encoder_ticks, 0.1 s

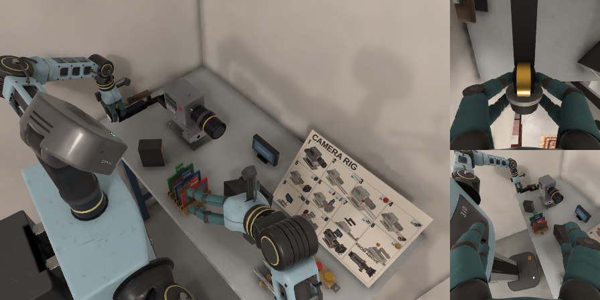R joints 46 59 0 138 128 -81 95, 282 -105 494, 4 84 -54, 96 -18 -22, 112, tips 19 -66 131, 19 66 131, -19 66 131, -19 -66 131. L joints 51 109 -81 93 -78 62 -102, 274 610 134, -1 -1 -100, 9 -100 1, 23, tips 19 18 130, 19 -21 131, -19 -28 131, -19 27 130. Torso joints 827. Base. Camera 69 -417 1113, 36 51 -78, 82 -57 0
2571,2721,2043,3619,3505,1122,3129,112,19,-66,131,19,66,131,-19,66,131,-19,-66,131,2624,3283,1127,3109,1158,2750,883,23,19,18,130,19,-21,131,-19,-28,131,-19,27,130,827,0,0,2048

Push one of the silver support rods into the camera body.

2571,2721,2043,3619,3505,1122,3129,112,19,-66,131,19,66,131,-19,66,131,-19,-66,131,2621,3277,1120,3106,1157,2738,885,8,19,-10,116,19,21,104,-19,16,108,-19,-16,108,827,0,0,2048
